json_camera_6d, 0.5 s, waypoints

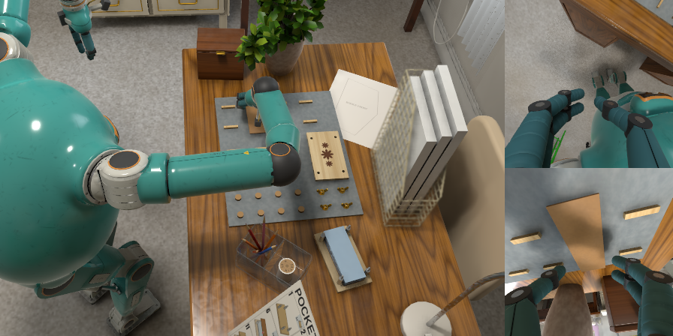R 14 -195 1569, -9 3 100, -99 -8 -9, 67, tips 0 -43 145, 12 41 147, -12 41 147. L -418 -299 1304, -6 54 84, 51 74 -44, 14, tips 0 16 146, 12 -14 147, -12 -14 147. Base. Camera 1271, 5 -54 -84
{"right": {"position": [0.014, -0.195, 1.569], "rotation": [-0.078, 0.996, -0.039, -0.993, -0.081, -0.085], "gripper": 0.067, "thumb": [0.000, -0.043, 0.145], "index": [0.012, 0.041, 0.147], "middle": [-0.012, 0.041, 0.147]}, "left": {"position": [-0.418, -0.299, 1.304], "rotation": [0.859, -0.402, 0.317, 0.509, 0.738, -0.443], "gripper": 0.014, "thumb": [0.000, 0.016, 0.146], "index": [0.012, -0.014, 0.147], "middle": [-0.012, -0.014, 0.147]}, "base": [0.000, 0.000, 0.000]}

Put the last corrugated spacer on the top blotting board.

{"right": {"position": [0.012, -0.175, 1.599], "rotation": [-0.080, 0.996, -0.047, -0.993, -0.084, -0.088], "gripper": 0.067, "thumb": [0.000, -0.043, 0.145], "index": [0.012, 0.042, 0.147], "middle": [-0.012, 0.041, 0.146]}, "left": {"position": [-0.418, -0.299, 1.304], "rotation": [0.859, -0.402, 0.317, 0.509, 0.738, -0.443], "gripper": 0.014, "thumb": [0.000, 0.017, 0.146], "index": [0.012, -0.015, 0.146], "middle": [-0.012, -0.015, 0.146]}, "base": [0.000, 0.000, 0.000]}
